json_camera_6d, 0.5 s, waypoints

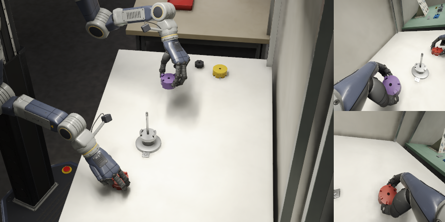R -154 218 1757, 27 57 78, 60 53 -60, 51, tips 15 15 124, 24 80 126, 6 81 125, -10 43 56, -22 42 51. L 10 -111 1916, -22 86 47, -69 -47 55, 51, tips 15 -10 125, 24 -75 125, 6 -76 125, -10 -42 56, -22 -42 51. Base. Camera 1357, -1 -74 -67
{"right": {"position": [-0.154, 0.218, 1.757], "rotation": [0.754, -0.628, 0.193, 0.597, 0.533, -0.599], "gripper": 0.051, "thumb": [0.015, 0.015, 0.124], "index": [0.024, 0.080, 0.126], "middle": [0.006, 0.081, 0.125], "ring": [-0.010, 0.043, 0.056], "little": [-0.022, 0.042, 0.051]}, "left": {"position": [0.010, -0.111, 1.916], "rotation": [-0.692, 0.202, -0.693, -0.688, -0.475, 0.549], "gripper": 0.051, "thumb": [0.015, -0.010, 0.125], "index": [0.024, -0.075, 0.125], "middle": [0.006, -0.076, 0.125], "ring": [-0.010, -0.042, 0.056], "little": [-0.022, -0.042, 0.051]}, "base": [0.000, 0.000, 0.000]}

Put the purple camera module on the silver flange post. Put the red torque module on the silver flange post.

{"right": {"position": [-0.154, 0.218, 1.757], "rotation": [0.754, -0.627, 0.193, 0.597, 0.534, -0.599], "gripper": 0.036, "thumb": [0.016, 0.029, 0.122], "index": [0.023, 0.072, 0.125], "middle": [0.006, 0.074, 0.124], "ring": [-0.010, 0.043, 0.056], "little": [-0.021, 0.041, 0.051]}, "left": {"position": [-0.055, -0.044, 1.796], "rotation": [-0.756, 0.149, -0.637, -0.607, -0.525, 0.597], "gripper": 0.036, "thumb": [0.016, -0.026, 0.123], "index": [0.023, -0.068, 0.124], "middle": [0.006, -0.069, 0.124], "ring": [-0.011, -0.042, 0.056], "little": [-0.022, -0.042, 0.051]}, "base": [0.000, 0.000, 0.000]}
